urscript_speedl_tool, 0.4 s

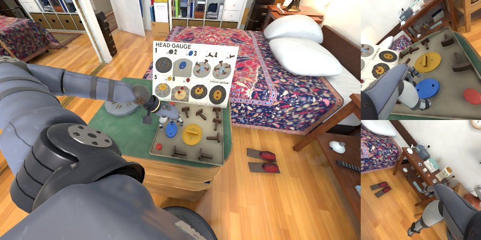R 476 259 163, 0 100 0, 97 0 23, 96, tips 15 -12 123, 21 106 124, 4 106 125, -13 107 122, -28 104 102. L -41 522 393, 0 100 0, -98 0 -19, 46, tips 15 -5 124, 15 -89 125, 6 -44 74, -10 -40 66, -21 -39 60. Base. Camera 553, 0 77 64, 100 0 0

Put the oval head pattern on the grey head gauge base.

speedl(in_tool([0.000, 0.000, 0.000, 0.00, 0.00, 0.00]), a=5) # right
rq_move(0) # right
set_thumb([0.000, 0.000, 0.000]) # right
set_index([0.000, 0.000, 0.000]) # right
set_middle([0.000, 0.000, 0.000]) # right
set_ring([0.000, 0.000, 0.000]) # right
set_little([0.000, 0.000, 0.000]) # right
speedl(in_tool([0.001, 0.000, 0.032, 0.01, 0.02, 0.02]), a=5) # left
rq_move(132) # left
set_thumb([0.000, 0.000, 0.000]) # left
set_index([0.000, 0.000, 0.000]) # left
set_middle([0.000, 0.000, 0.000]) # left
set_ring([0.000, 0.000, 0.000]) # left
set_little([0.000, 0.000, 0.000]) # left
set_base([0.000, 0.000, 0.000])
